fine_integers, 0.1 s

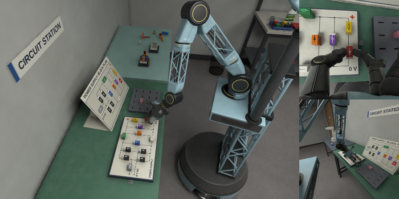R 549 277 58, 55 6 -84, 19 -98 5, 11, tips 0 -17 175, 30 126 155, 0 17 178, -30 103 173. Camera 243 1141 1127, 23 -68 -70, -94 -35 2
54938,27669,5782,-29902,-3053,-9010,1053,0,-1700,17506,3034,12581,15526,0,1684,17796,-3034,10336,17315

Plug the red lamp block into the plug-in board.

54959,27674,4707,-29881,-3060,-9046,17,0,1187,15933,3034,12589,15517,0,-2962,14857,-3034,10945,16869
